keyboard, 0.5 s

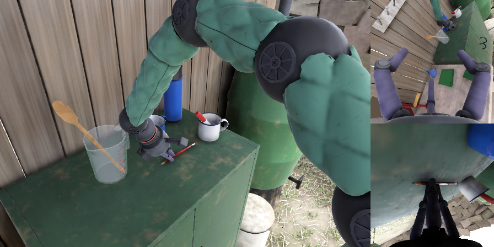R -38 577 667, 37 85 38, -33 -26 91, 7. L -241 218 -64, 6 16 99, 92 37 -11, 102. Camera 595, 1 55 83, 100 -2 0

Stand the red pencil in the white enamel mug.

R> d12 r66 w6 k10 e7 j13 x7 L> s1
